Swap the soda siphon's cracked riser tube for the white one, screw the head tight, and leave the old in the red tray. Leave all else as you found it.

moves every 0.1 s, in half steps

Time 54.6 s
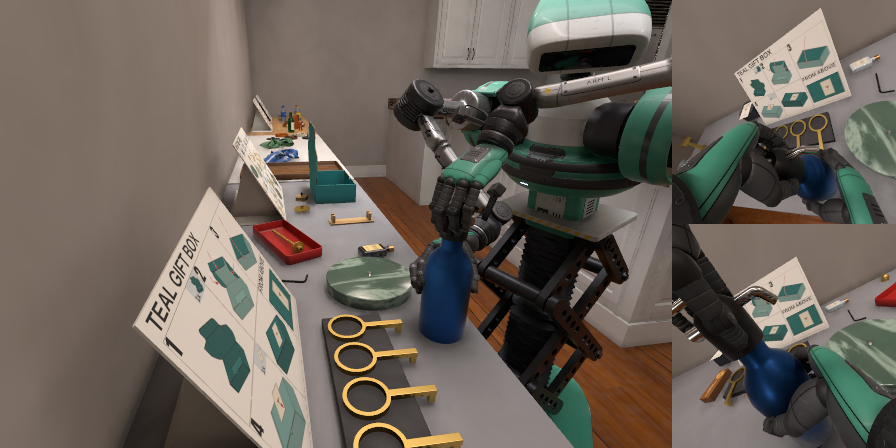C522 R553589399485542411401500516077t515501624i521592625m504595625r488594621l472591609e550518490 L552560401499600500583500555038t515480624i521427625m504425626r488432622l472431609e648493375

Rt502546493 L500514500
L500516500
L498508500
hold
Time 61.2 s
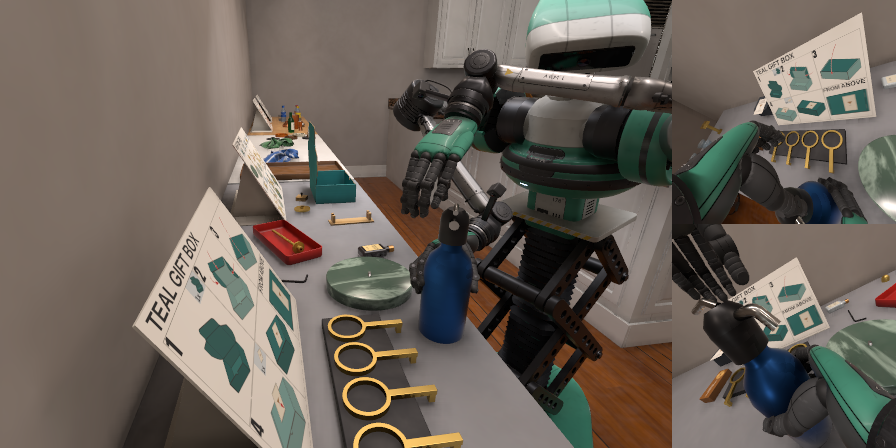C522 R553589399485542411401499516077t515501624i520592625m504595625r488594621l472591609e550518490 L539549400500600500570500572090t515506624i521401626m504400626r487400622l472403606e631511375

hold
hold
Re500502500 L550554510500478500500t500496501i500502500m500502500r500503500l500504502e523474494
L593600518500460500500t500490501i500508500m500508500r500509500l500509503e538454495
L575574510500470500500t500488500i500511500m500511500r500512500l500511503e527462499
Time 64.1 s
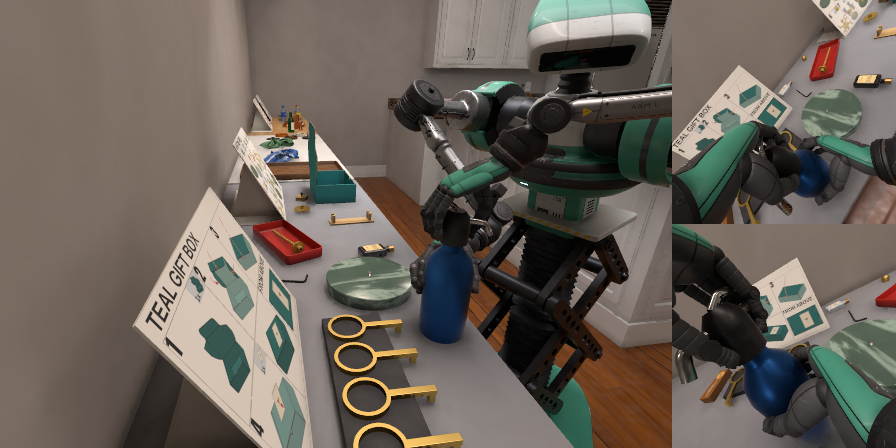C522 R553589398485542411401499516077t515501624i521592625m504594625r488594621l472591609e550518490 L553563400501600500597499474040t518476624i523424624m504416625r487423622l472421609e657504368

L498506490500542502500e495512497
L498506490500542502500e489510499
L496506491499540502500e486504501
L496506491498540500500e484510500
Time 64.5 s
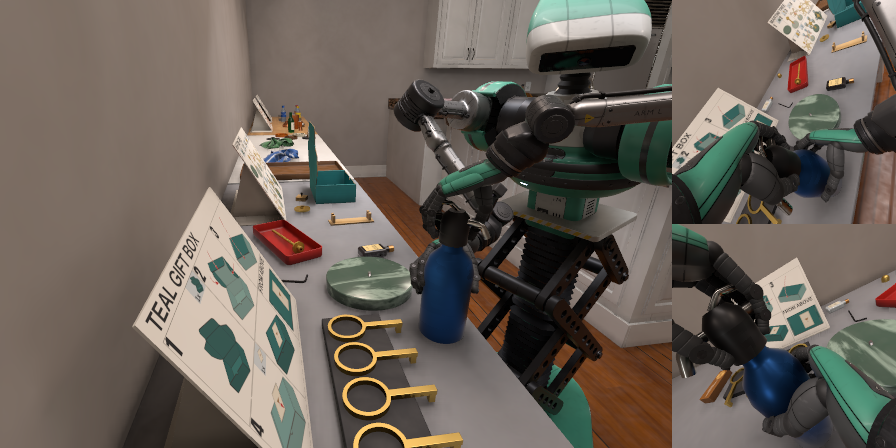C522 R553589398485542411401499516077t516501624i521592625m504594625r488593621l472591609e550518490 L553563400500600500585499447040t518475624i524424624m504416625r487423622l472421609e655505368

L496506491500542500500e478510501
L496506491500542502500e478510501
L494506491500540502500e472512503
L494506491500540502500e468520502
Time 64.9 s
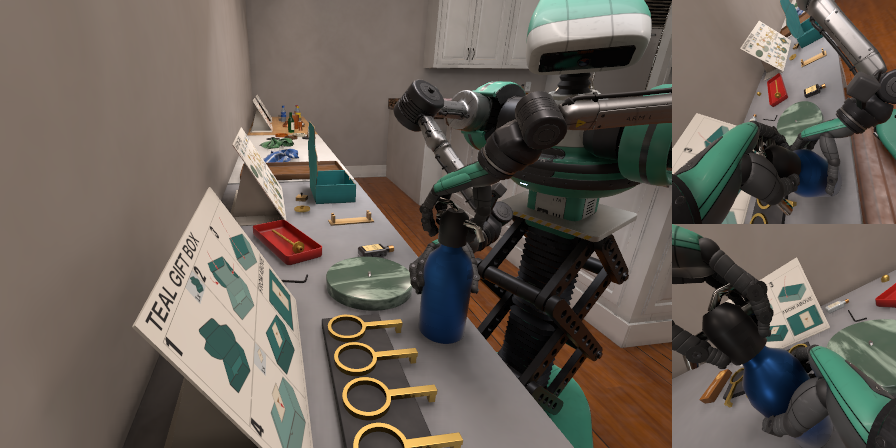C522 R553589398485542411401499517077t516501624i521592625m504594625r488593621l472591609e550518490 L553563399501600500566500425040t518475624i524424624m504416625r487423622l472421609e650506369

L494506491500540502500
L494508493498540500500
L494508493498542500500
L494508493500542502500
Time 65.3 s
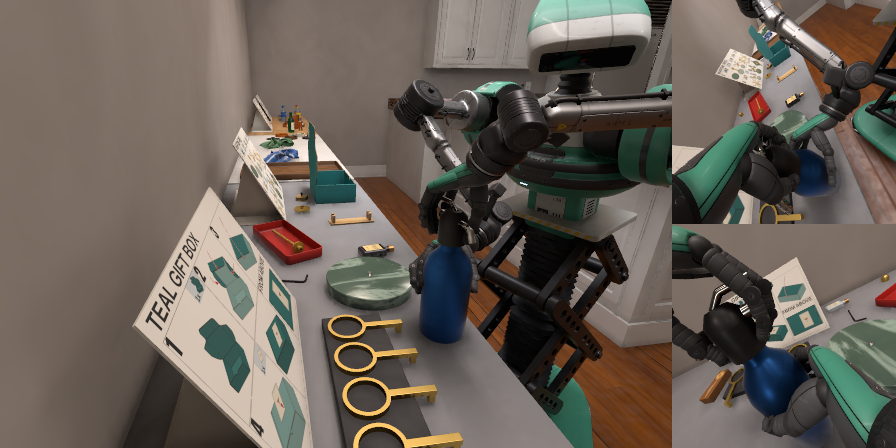C522 R553589398485542411401500517077t517501624i521592625m504594625r488593621l472591609e550518490 L553563399501600500540500409040t518475624i524424624m504416625r487423622l472421609e643509370

L492508492500540502500i496528494m501503500
L492508494500538500500
L495508495500524500500
Rt500546492 L495508495
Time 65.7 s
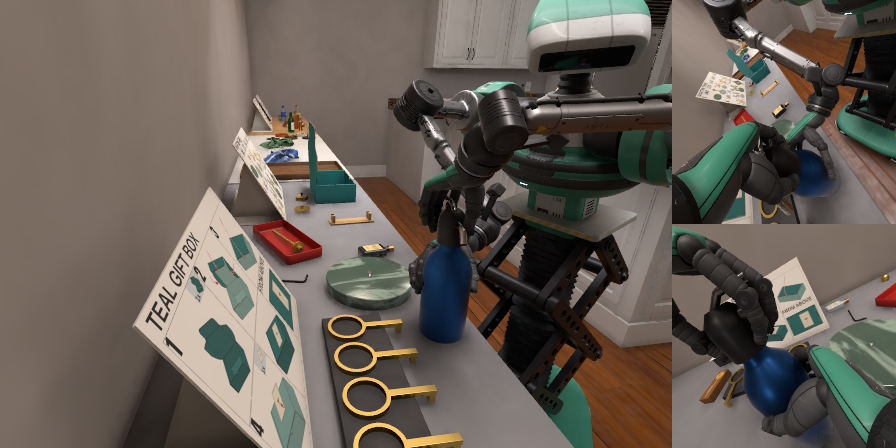C522 R553589398485542411401500517077t517501624i521593625m504595625r488593621l472591609e550518490 L552563399501600500520500402040t518475624i522423625m503417625r487423622l472421609e636511372

hold
hold
Rt499546493 L500502498t501479494i498514498m501501500
L503498503t501500500i500501500m500499500
Lt500501500i500499500r500499500l500499500
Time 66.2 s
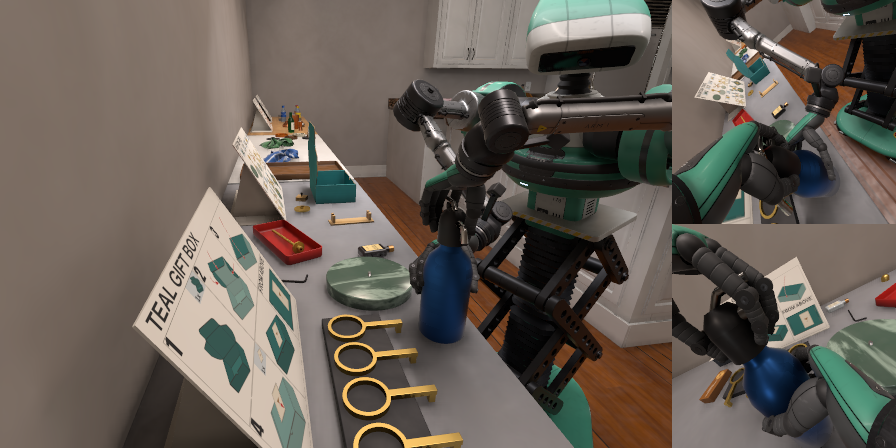C522 R553589398485542411401500516077t516502624i520593625m504595625r488593621l472591609e550518490 L553563399501600500520500402042t518477624i523422625m503417625r487423622l472421609e637511372

Lt500501500i500499500m500498500r500498500l500498500
L498496500500500502500t500501499i499499500m500498500r500497500l500497500
L499494504t500502499i499499500m500497500r500496500l500496500
L500492506t498513500i499492500m501491500r500492500l500492500
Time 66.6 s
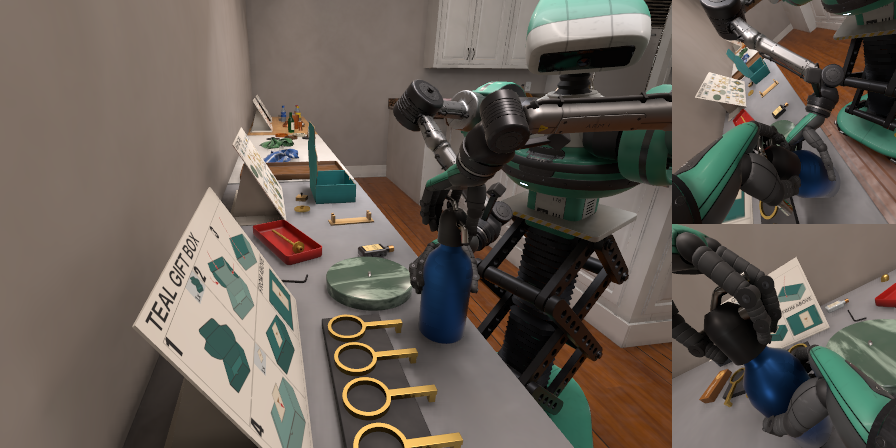C522 R553589399485542411401500516077t516501624i520593625m504595625r488594621l472591609e550518490 L553563400501600500521500402047t519478624i523420625m502413625r487420622l472418609e637511372

L500490508t497523500i498484500m502484500r500488500l500488498
L502490510t496529499i498477499m502478499r500485500l500487496
L503490512t497526497i497477496m502481498r500487500l500490495
L502492510t499508500i497485496m501492500l500494497
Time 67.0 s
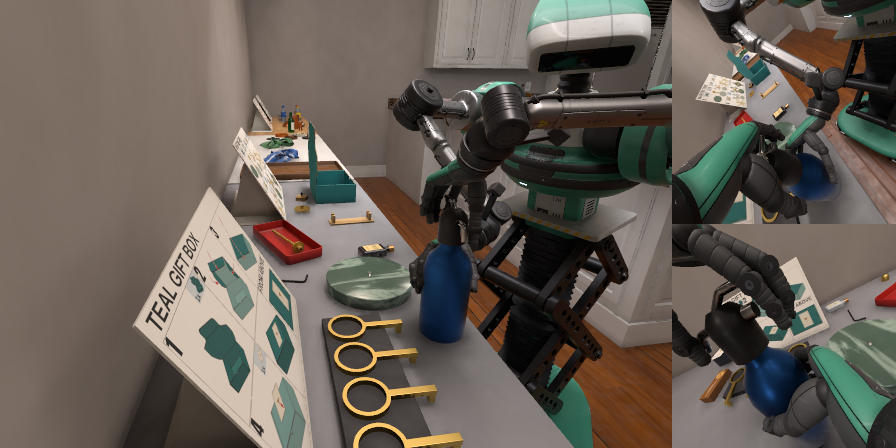C522 R553589399485542411401500516077t515502624i520593625m504595625r488594621l472591609e550518490 L553561402500600500520500402096t515509623i521396624m504390624r487403622l472403606e638510372

L502492510t500498501m500502501l500497499
L502494510t500494502i500505503m499508502
L502494510t500496501i501510504m499509501
L502496510i502509503
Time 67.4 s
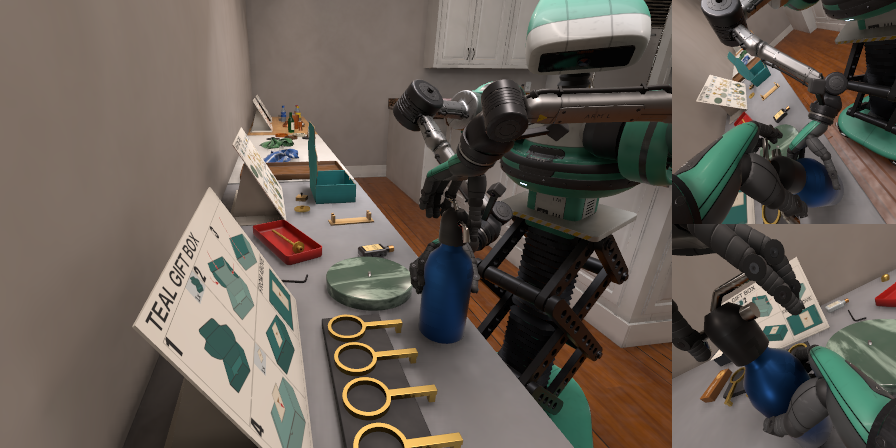C522 R553589399485542411401500516077t515501624i520592625m504595625r488594621l472591609e550518490 L554559404500600500520500402096t515507624i520395624m504395625r487400622l472400605e638509372

L502496508i501504501m500504500
Lt500495501i500503501m500501500
Lt501486502i500507501m500502500
Lt500499500i500501500m500501500
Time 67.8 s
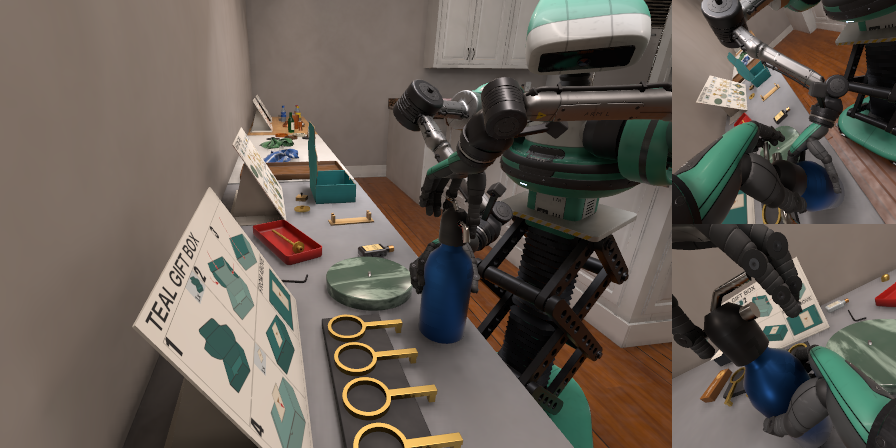C522 R553589399485542411401500516077t515501624i520592625m504595625r488594621l472591609e550518490 L554559405500600500520500402085t515500626i521402626m504399625r487400622l472400605e638509372

Lt500496500i500502500m500502500
L496500499500496500500t500508499i500497499m500501500
L475500492500476500500t500506499
L451500485500454500500
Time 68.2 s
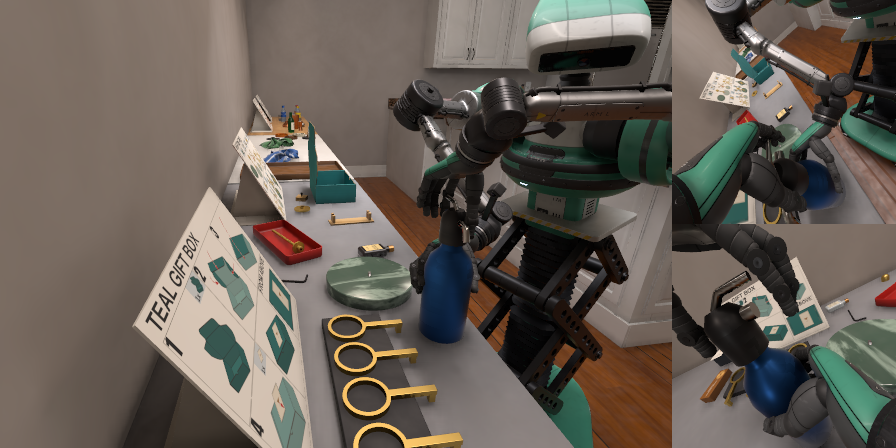C522 R553589399485542411401500516077t515501624i520592625m504595625r488594621l472591609e550518490 L552559404500600500528500404087t516503625i521402625m504400625r487400622l472400605e638509372

L427500487499440502500t499503499
L414500493499432502500t497502499
L420500510498430500500t495501499e475496515
L434498525499430502500t495499500e482518502
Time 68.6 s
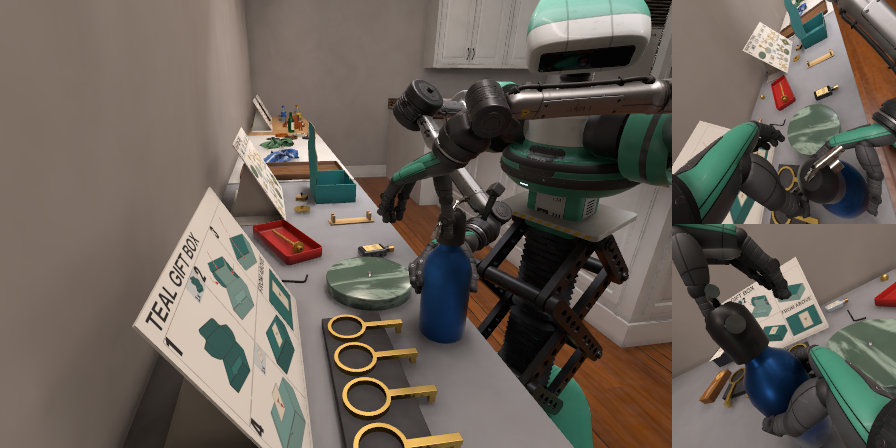C522 R553589399485542411401500517077t516502624i520593625m504595625r488593621l472591609e550518490 L535559403501600500570499429093t517509623i521401625m504400625r487400622l472400605e633507375

Rt498546493i500471499 L457498535499430504500t495497501e496508499
L481498540500430502500t497495501e508494498
L509496537501430504500t500493502e519466501
L532498529499430504500t503493502e532450502
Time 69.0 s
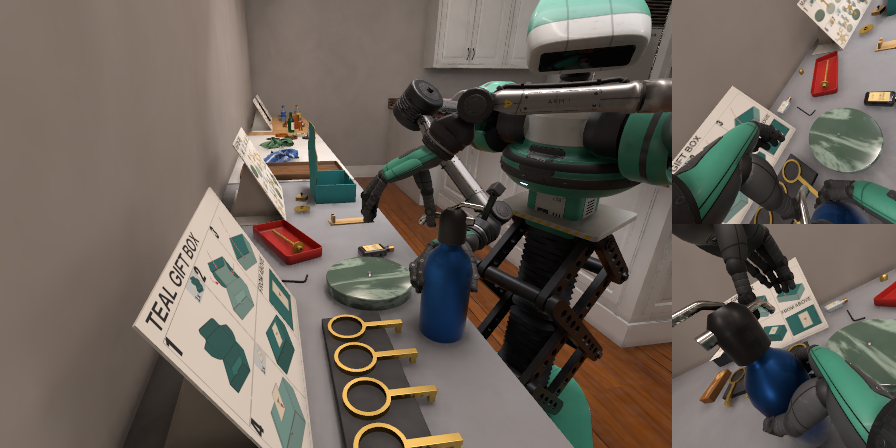C522 R553589399485542411401500517077t515501624i520592625m504595625r488594621l472591609e550518490 L531559410500600500596500474092t509508623i521401625m504400625r487400622l472400605e634505375

L554498509500430502500t506495502
L565500490500432500500t507498501
L569502472500452498500t507502500
L564502461500474498500t505504499
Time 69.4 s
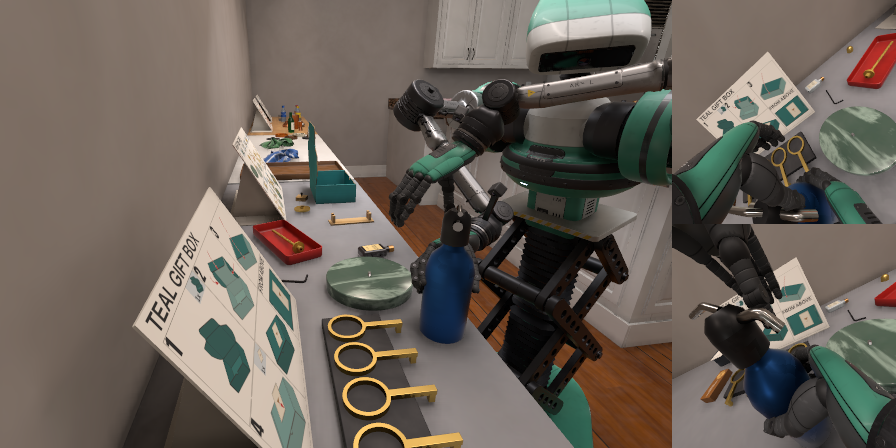C522 R554589399485542410401500516077t514501624i521592626m504594625r488594621l472591609e550518490 L543559408499600500598501519083t516499626i521401625m504400625r487400622l472400605e643496375

L551502448t502506499
Rt502547493i499473499 L532502440t499508498
L507502436498500499500t496507498
L484502436t495507498
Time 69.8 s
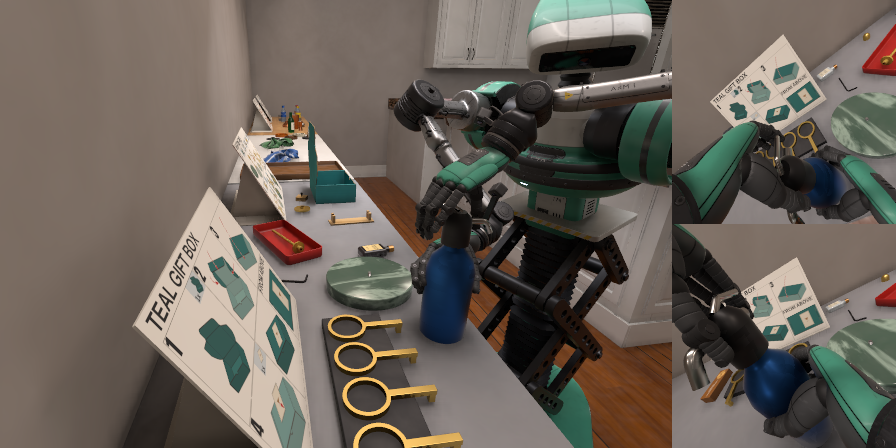C522 R554589398485542411401499516077t514501624i521592626m504594625r488594621l472591609e550518490 L550559396499600500597501524089t521504625i521401625m504400625r487400622l472400605e653498371

L462500446t494505499
L447500460t493502500e464510505
L438500483t492498500e445512512
L435500504t493494501e437506520
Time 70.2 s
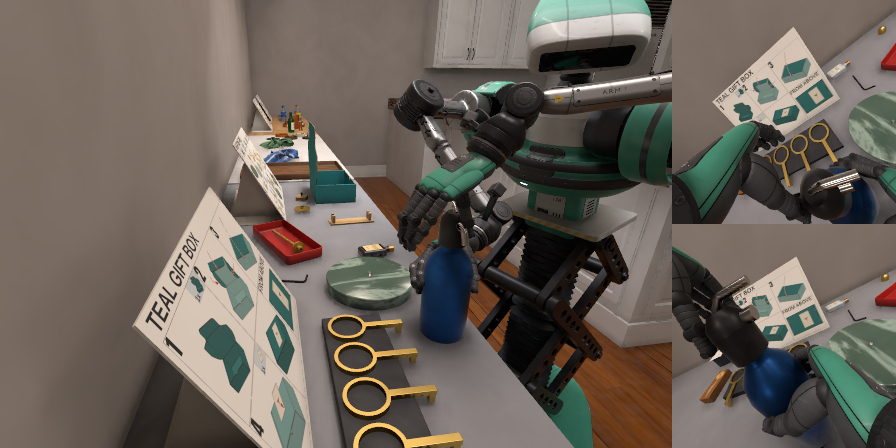C522 R553589398485542411401500517077t516501624i521592626m504594625r488593621l472591609e550518490 L539560388500600500597500524096t516514623i521401625m504400625r487400622l472400605e645500372

L441500527t495492502
L450498546t498491502e449510519
L469500559t501491502e463526507
L491502564t504492502e477536498
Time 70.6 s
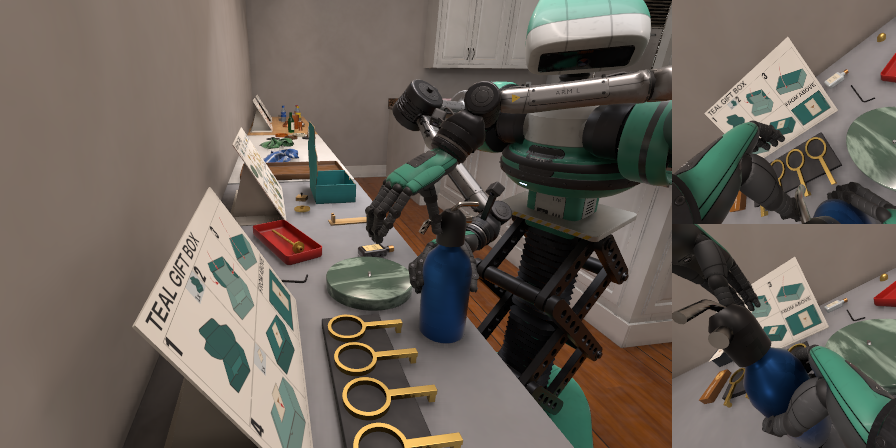C522 R553589399485542411401500517077t516501624i520592625m504594625r488593621l472591609e550518491 L529560396500600500597500523091t508507623i521401625m504400625r487400622l472400605e634502376

L516500562t506494502e496508499
L535500557t508497501e512486499
L552498543t508500501e527482493
L564502523t507503500
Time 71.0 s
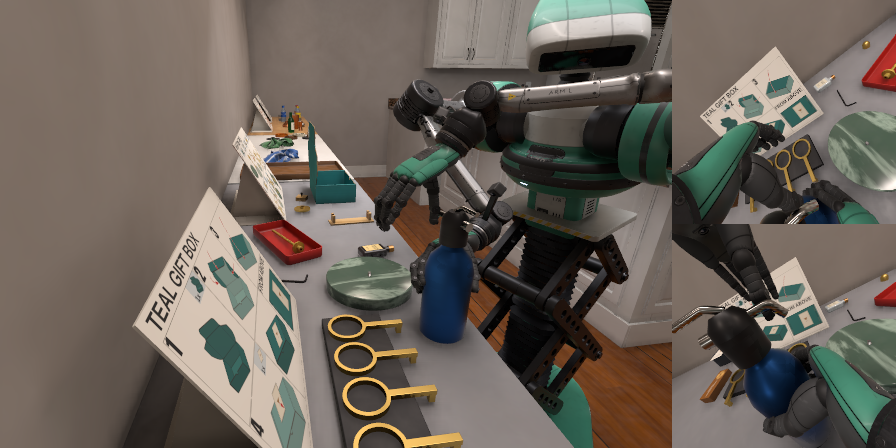C522 R553589399485542411401500516077t515501624i521592626m504594625r488593621l472591609e550518490 L536560408500600499597500523083t513499625i521401625m504400625r487400622l472400605e636502375

L565500498t505505500
L562500476t503507499
L549500457t501508498
L534502446t498507498e552500485
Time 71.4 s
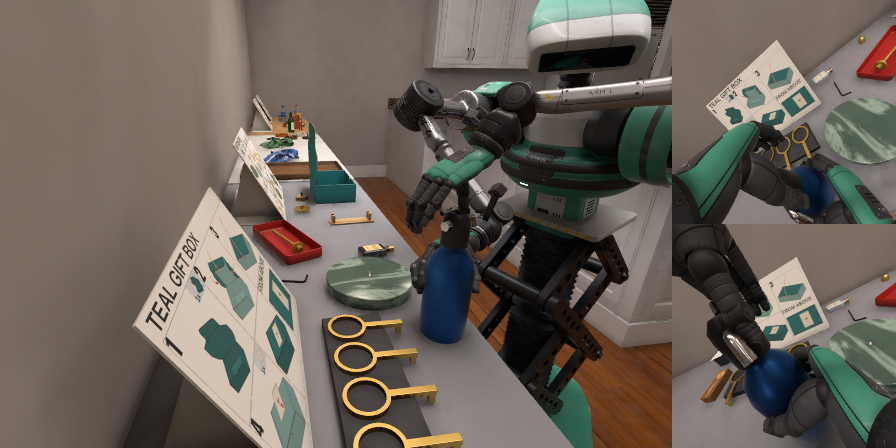C522 R554589399485542411401499516077t514501624i521592626m504594625r488594621l472591609e550518490 L548560404499600499597501523086t521502626i521401625m504401625r487400622l472400605e649502370

L512500448t496507498e532494494
L498500459500496500500t495501499i500503500m500502500r500502500
L501502481500478500500t495492500i500509500m500508500r500507500l500504502
L512504499500460500500t495487500i500512500m500512500r500511500l500507503
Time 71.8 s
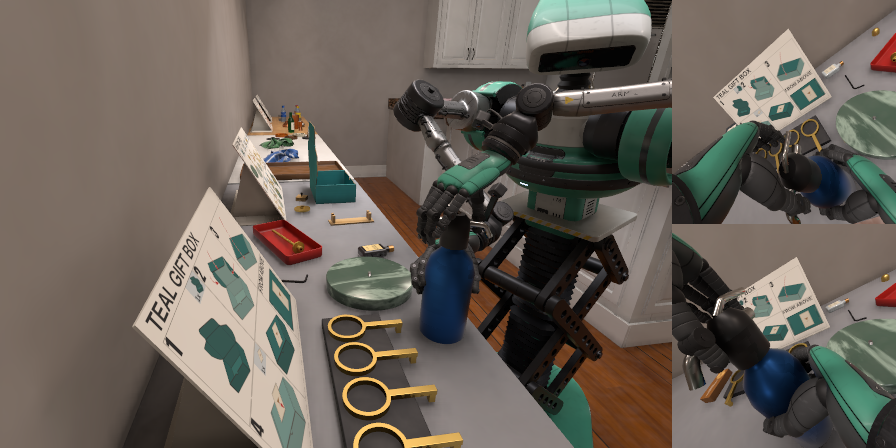C522 R553589398485542411401500516077t515501624i521592626m504594625r488594621l472591609e550518490 L550561395500600500595500531084t519504624i521405625m504404625r487403622l472401605e652501370

L516504513500452500500t496496501i500501501m500499500r500506500
L513506517500450500500t498486501i500503501m500499500
L507506519500450500500t501465496i500518499m500510499r500504500l500505502
L502506518500450500500t503454489i500527497m500517498e456486521
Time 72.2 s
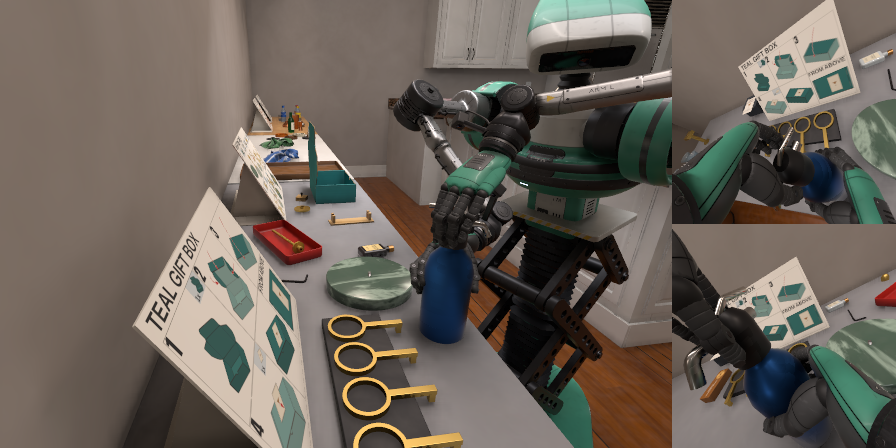C522 R553589399485542411401500516077t515501624i521592626m504595625r488594621l472591609e550518490 L553562398500600500578500563056t515485625i521416626m504410625r487410622l472408608e647496374

Rt502546493i499472498 L497506519500450500500t500513499i500494499m500501500
L492506516500452500500t502511501i500497500m500502501r500507500l500506500e444504522
L491506513500470498500t505518501i500492500m500496501r500501500l500501500e462510512
Lt502507500m500498500r500498500l500498499e484506504
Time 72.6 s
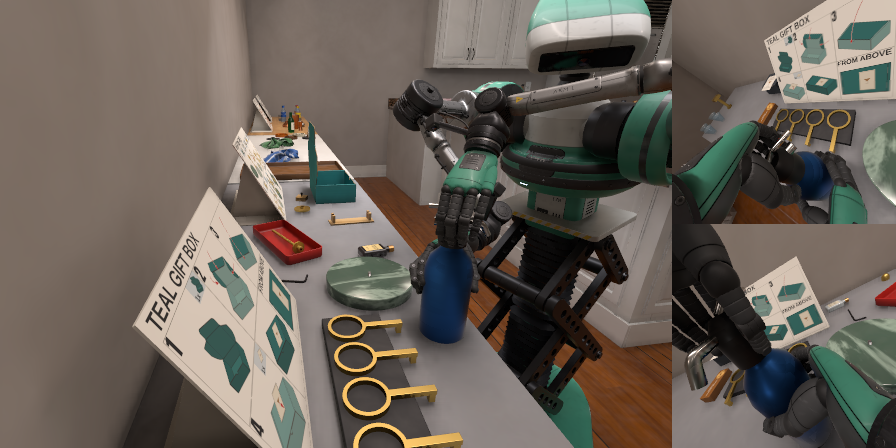C522 R553589399486542411401500516077t515501624i521592625m504594625r488593621l472591609e550518490 L552563401500600500554500584058t515490625i521417626m504417626r487417622l472415610e637496378

Lt500504500i500497500
hold
Lt500498500i500502500m500503500r500503500l500503500
L502500501t500492500i500508500m500509500r500509500l500509500
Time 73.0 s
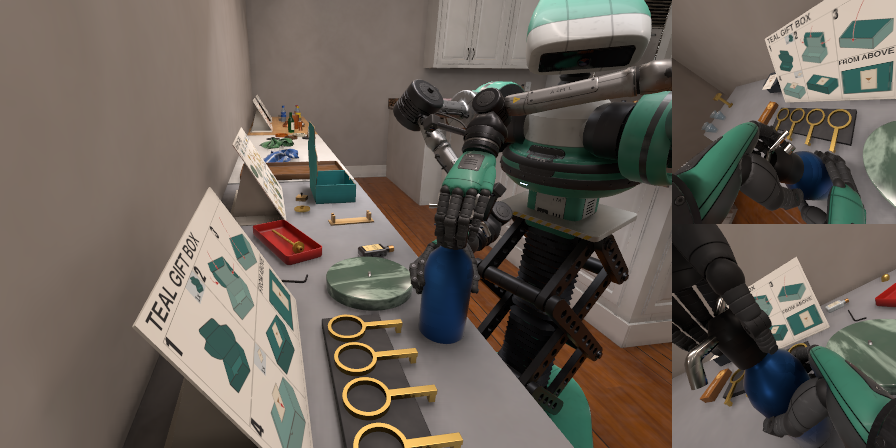C522 R553589399485542411401500516077t515501624i521592625m504594625r488593621l472591609e550518490 L552563402500600500554500584064t515493625i521414626m504414625r487414622l472413609e637497378

L504500501t500490500i500511500m500512500r500512500l500513500
Lt500490500i500511500m500512500r500512500l500512500
Lt500490500i500511500m500499500r500506500l500505500
Lt500494500i500501500m500501500r500505500l500503500
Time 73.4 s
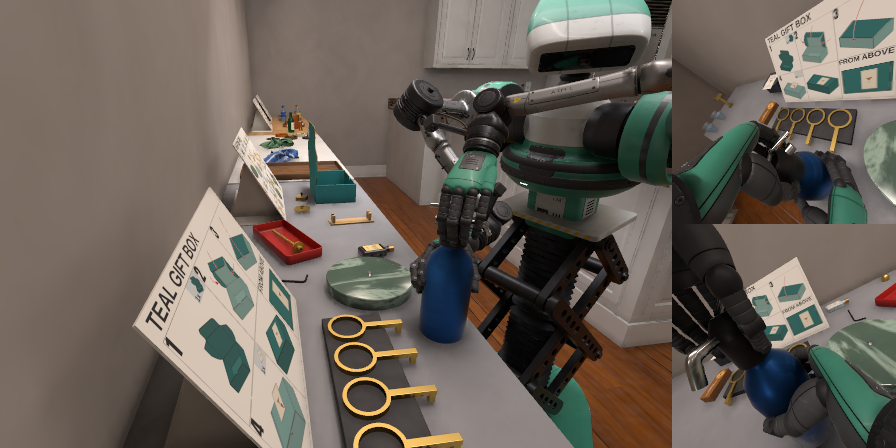C522 R553589399485542411401500516077t515501624i521592625m504594625r488593621l472591609e550518490 L552563401500600499554500584043t515482625i521425626m504424626r487428622l472427609e637496378

Lt500491498i500506498m500505498
Lt502476493i499516496m500510498
Lt504462486i499525493m501514496
L502498501500502500500t504462485m501514496
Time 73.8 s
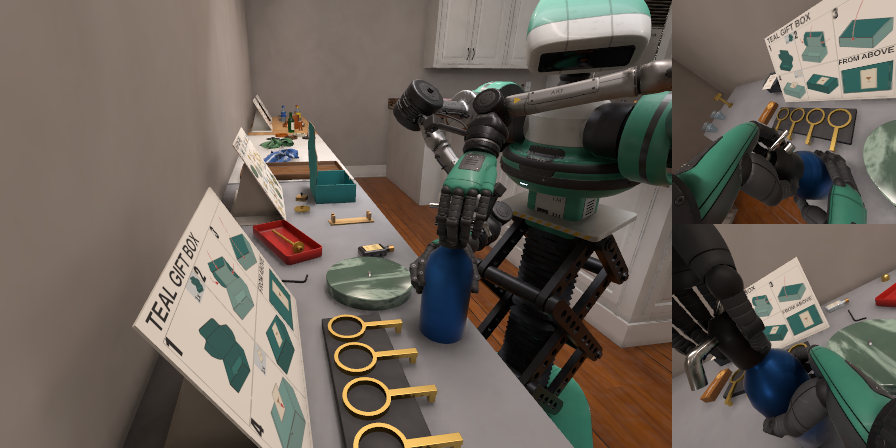C522 R553589399485542411401500516077t515501624i521592625m504594625r488593621l472591609e550518490 L552563402500600499554500584039t515478624i522425625m504423625r487430622l472428609e637496378

L502498501500516500500t504461484i499528492m501518495r500503500l500503500
L502498501500532500500t504462485l500504500
L502498500502538500500t502462485
L502498500502540500500
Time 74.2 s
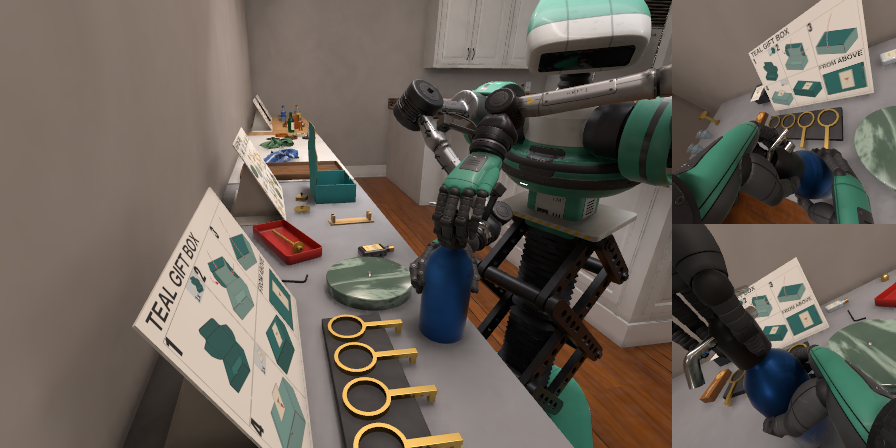C522 R553589399485542411401500516077t515501624i521592625m504594625r488593621l472591609e550518490 L553563401500600500571500570038t518478624i522425625m504424625r487433622l472432609e642497375

L502498501500540500500t501463485i498527492m501516495
L502498501500540502500t500464487i498526493m501516496e536520479
L502498501500540502500t500466487m501515496
L504498499500540500500i499526493
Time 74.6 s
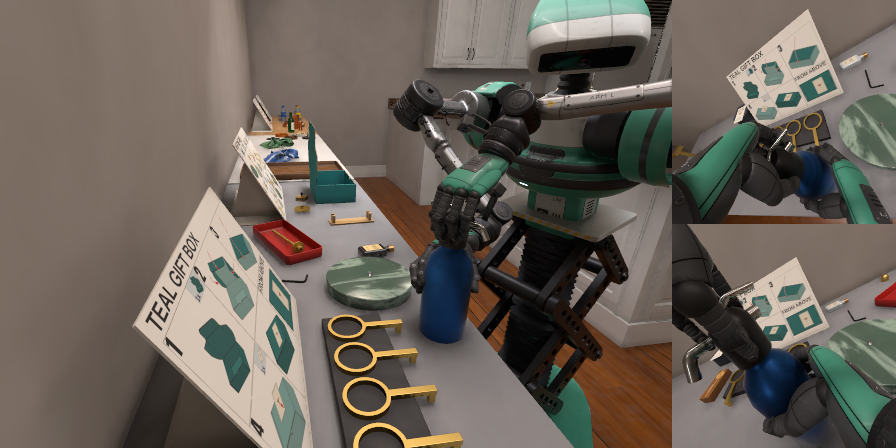C522 R553589399485542411401500516077t515501624i521592625m504594625r488593621l472591609e550518490 L553563402500600499589501546039t518478624i521425626m504424626r487433622l472432609e649501371

L504500499500540500500t499467488i500525493
Rt503546493 L502500501502540500500t499468489
L502500501501540498500e520496497
L502500500500540500500t499469489i499524494
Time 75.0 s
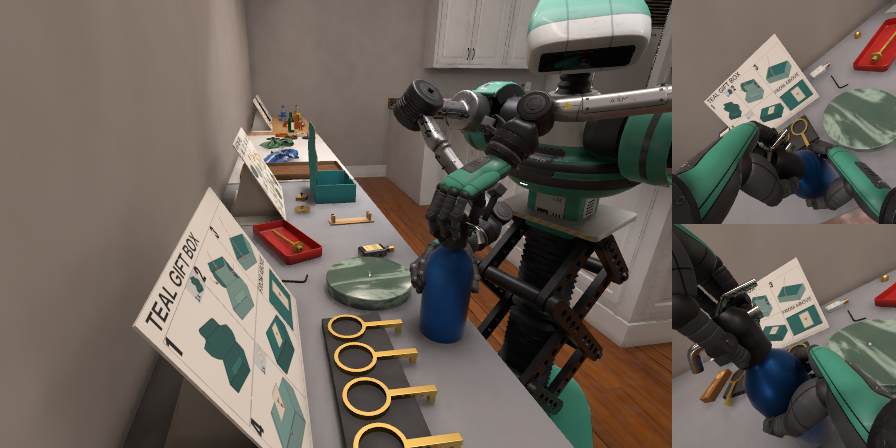C522 R553589399485542411401499516077t515501624i521592625m504594625r488593621l472591609e550518490 L553563401500600500598500517039t517478624i522425626m504424626r487433622l472432609e654502369

L504500499500538500500i498523494
L504500499500538500500t499469490m500514496
L504500499501540498500e509508496
L502500500501540498500
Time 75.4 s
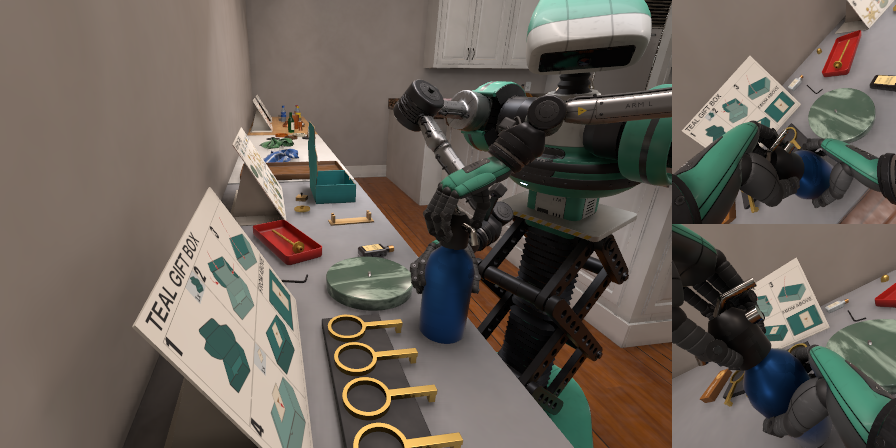C522 R553589399485542411401499516077t515501624i521591625m505594625r488593621l472591609e550518490 L553563401500600500599500489039t517478624i521425625m503424626r487433622l472432609e656504368

L502500500500540500500e500508498
L503502497500540500500e502500500
L503500497501540498500t498468489i500524494m502514496
L504502499501542498500t497467488i500525493m502514496e490504500
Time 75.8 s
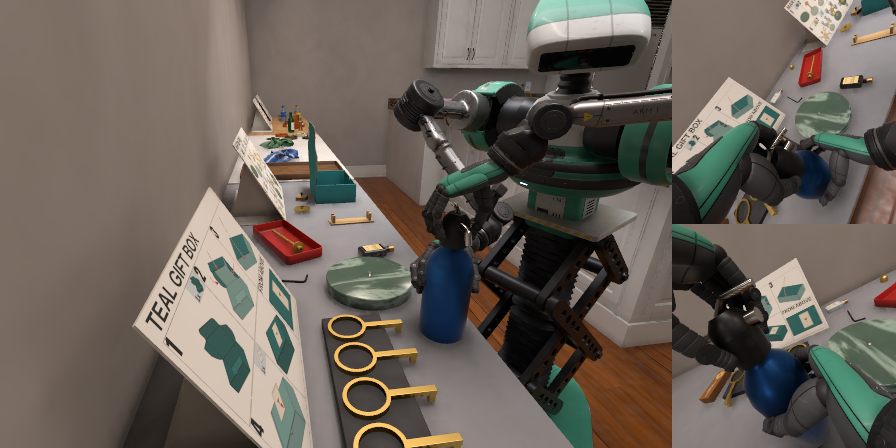C522 R553589399484542411401499517077t515501624i521591625m505594625r488593621l472591609e550518490 L553563401500600500592500461038t520478624i520425626m503425625r487433622l472432609e656505368

L504502499500542498500
L504502499500540498500t493466487i500526493m502514496e486504501
R500500500500500500500 L500500500500500500500t491465487i501527493e500500500
Lt489466487
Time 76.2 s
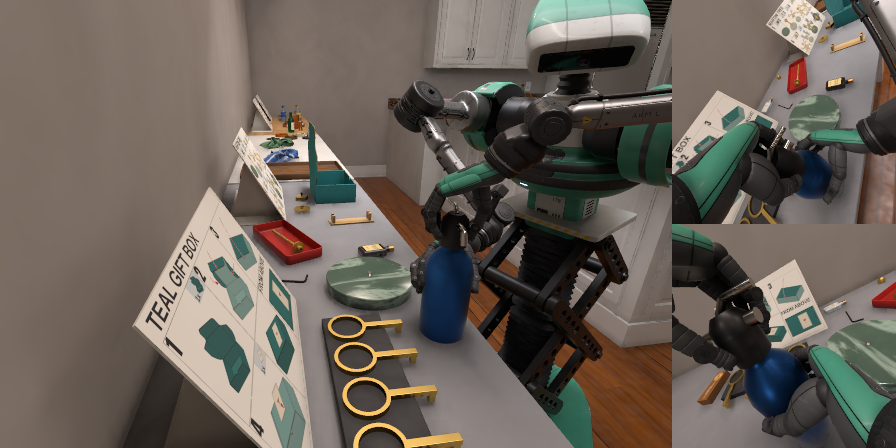C522 R553589399483543411402498518077t516501624i521591625m504594625r488593621l472591609e551518489 L553563401499600499587501451038t521478624i521425626m503426626r487433622l472432609e655505368

Lt489465487
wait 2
Rt501544494i499474499m500488500r500494500 Lt493467488i499525493
Rt500522500i500488501m500494500r500497500 Lt494484496i500512498m501507498
Rt500499500i500500501m501500500r500501500 Lt499500500i501500500m500500501
Ri500501500m500501500l500501500 Lt500501500i500499500m500499500r500499500l500499500
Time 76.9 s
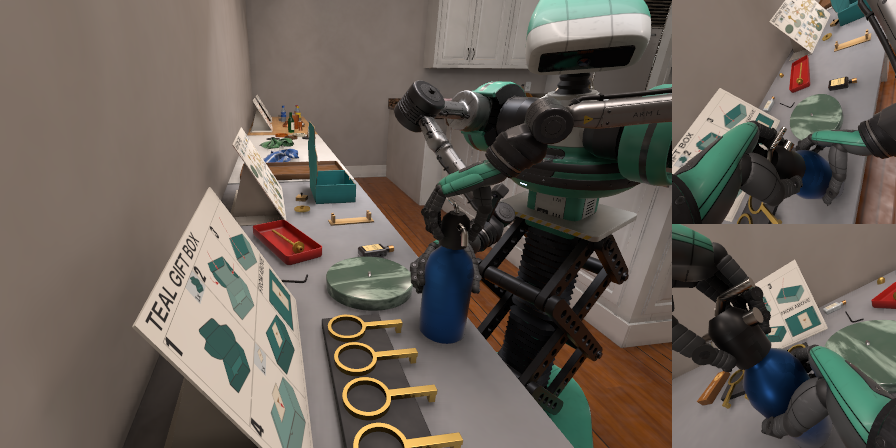C522 R553589399483543411402498518081t516499624i521594626m505595625r488594621l472591609e551518489 L553563401499600499588501452041t521479624i521423626m503424626r487433622l472432609e655505368

Rt500499500i500501500m500502500r500502500l500502499 Lt499501500i500499500m500498500r500498500l500498500
Rt500499500i500501500m500502500r500502500l500503499 Lt499501500i500498500m500498500r500497500l500497500
Rt500498500i500502500m500503500r500503500l500504498 Lt499503500i500497500m500497500r500496500l500496500
Rt500492500i500508500m500508500r500508500l500508497 Lt497510500i500492500m501492499r500488500l500486500
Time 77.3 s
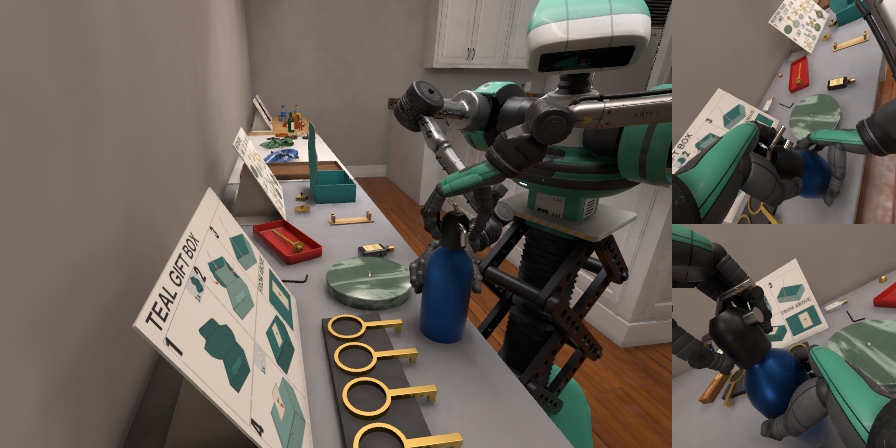C522 R553589399484542411401499517086t516496624i521597625m504598625r488597621l473593608e550518490 L553563401499600500587500451047t520482624i521420626m503421626r487429622l472427609e655505368

Rt499490499i500509499m500509500r500508500l500511495 Lt496514500i500488499m501488499r500483500l500481500
Ri500507498l499510495 Lt496516500i500486499m501485499r500481500l501485499
Rt499498499i500504498r500504500l499507496 Lt497512500r500485499l501489497
Li500497500m500496500
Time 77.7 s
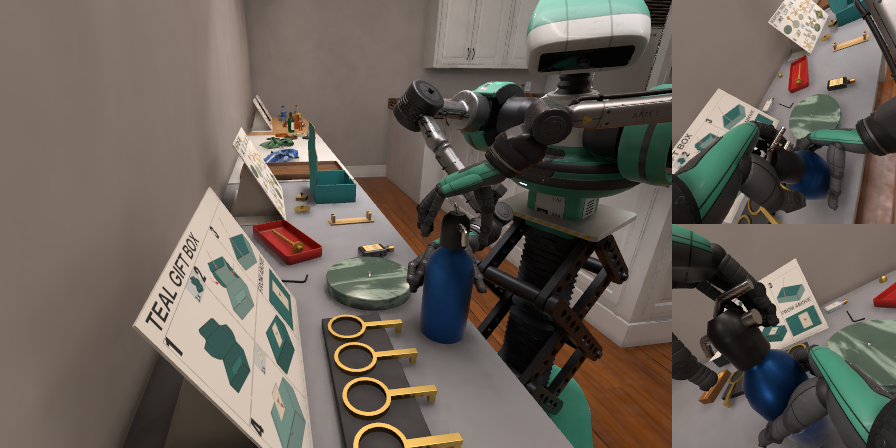C522 R553589399484542411401499517096t515488623i521604625m504606625r488606621l473601604e550518490 L553563401499600500587500451080t516500624i521405625m504405625r487407622l473408608e655505368

Ri500505498
hold
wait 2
Ri501503499
hold
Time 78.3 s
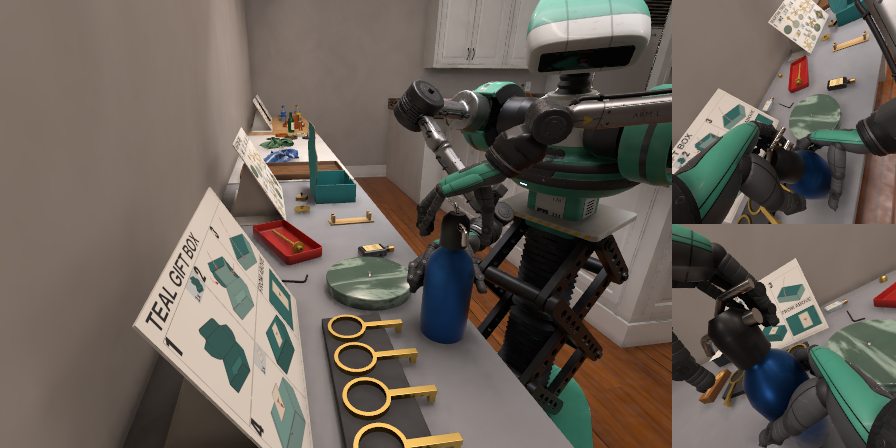C522 R553589399484542411401499517096t515488623i521608624m504606625r488607621l473601604e550518490 L553563401499600500587500451081t515501624i521406625m504406625r487405621l473406607e655505368

Ri500501499
Ri500498500
Ri500498501
Ri500499501
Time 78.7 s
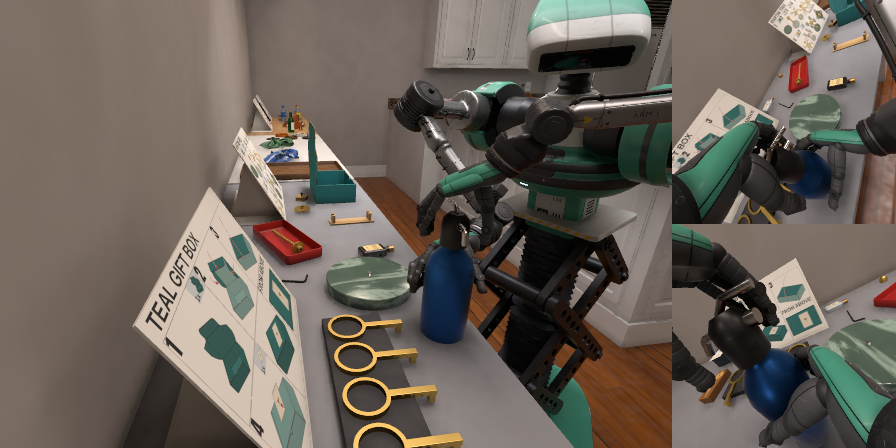C522 R553589399484542411401499517096t515488623i521607624m504606625r488607621l473601604e550518490 L553563401499600500587501451081t515501624i521406625m504406625r487405621l473406607e655505368

hold
hold
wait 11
L500476500
L500442500
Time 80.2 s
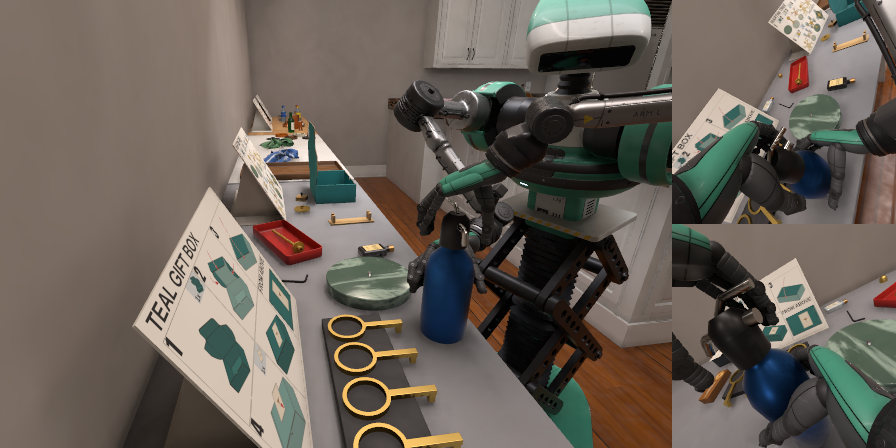C522 R553589399484542411401499517096t515488623i521606624m504606625r488607621l472602604e550518490 L553562400499600500587500451081t515501624i521406625m504406625r487405621l473406607e655505368

L513414495
L532400488
R504490517 L556410476
R510478541 L578434466
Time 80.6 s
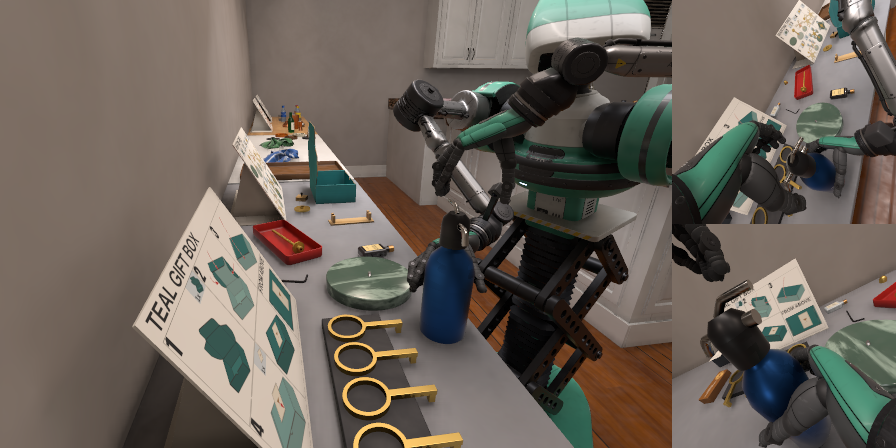C522 R554589400484542411401499517096t515488623i521606624m504606625r488606621l472602603e550517490 L560542398499600499587501451080t515501624i521406625m504406625r487405621l473406607e663501369

R512472555 L591452461
R511470559 L596456462
R512466563 L569468472
R513458567 L532488488
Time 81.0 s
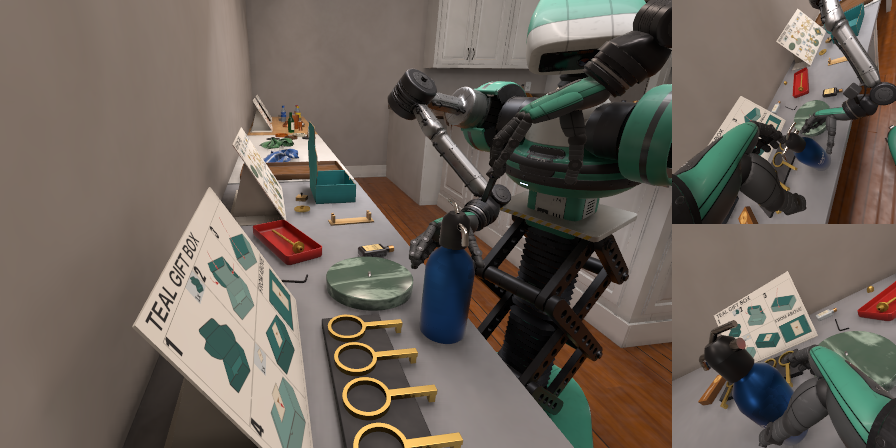C522 R556582413484543411401499517096t515488623i521606624m504606625r488606621l472602603e547511499 L578533390498600500587501451080t515501624i521406625m504406625r487405621l473406607e679506368

R513454567
R511452567 L498500500
R513450569
R513450569e499456560
